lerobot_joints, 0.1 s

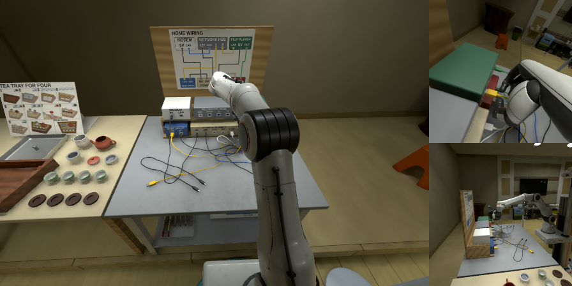R joints -9 34 70 -68 87 97, 782 -36 129, 31 -3 -95, -7 -100 1, 6, tips 24 47 154, 25 86 157, 9 62 97, -15 59 83, -31 57 75. Torso joints 378. Base. Head -2 42. Camera 26 154 651, 74 -3 -67, -3 -100 0
{"j1.pos": -9.5, "j2.pos": 34.3, "j3.pos": 70.4, "j4.pos": -68.0, "j5.pos": 87.0, "j6.pos": 96.6, "grip.pos": 4, "thumb_x.pos": 23.8, "thumb_y.pos": 46.9, "thumb_z.pos": 154.1, "index_x.pos": 25.4, "index_y.pos": 86.1, "index_z.pos": 156.8, "middle_x.pos": 9.4, "middle_y.pos": 61.8, "middle_z.pos": 96.8, "ring_x.pos": -14.6, "ring_y.pos": 59.3, "ring_z.pos": 83.1, "little_x.pos": -31.1, "little_y.pos": 57.5, "little_z.pos": 75.2, "t1.pos": 377.7, "forward.pos": 0.0, "left.pos": 0.0, "turn_left.pos": 0.0, "pan.pos": -2.0, "tilt.pos": 41.9}

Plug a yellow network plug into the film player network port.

{"j1.pos": -9.4, "j2.pos": 34.4, "j3.pos": 70.3, "j4.pos": -68.0, "j5.pos": 87.2, "j6.pos": 96.4, "grip.pos": 1, "thumb_x.pos": 24.3, "thumb_y.pos": 50.9, "thumb_z.pos": 155.1, "index_x.pos": 25.4, "index_y.pos": 82.1, "index_z.pos": 156.8, "middle_x.pos": 8.4, "middle_y.pos": 62.2, "middle_z.pos": 105.5, "ring_x.pos": -14.6, "ring_y.pos": 57.6, "ring_z.pos": 94.3, "little_x.pos": -30.2, "little_y.pos": 55.8, "little_z.pos": 84.6, "t1.pos": 377.7, "forward.pos": -0.2, "left.pos": 0.0, "turn_left.pos": 0.0, "pan.pos": -2.0, "tilt.pos": 41.9}
